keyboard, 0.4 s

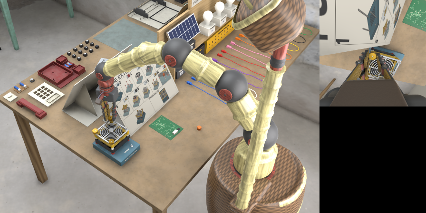R -239 1385 1339, 1 100 0, 94 -1 -34, 22. Base. Camera 2323, 0 70 71, 100 0 0

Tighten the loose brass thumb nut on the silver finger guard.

> a1 e36 z15
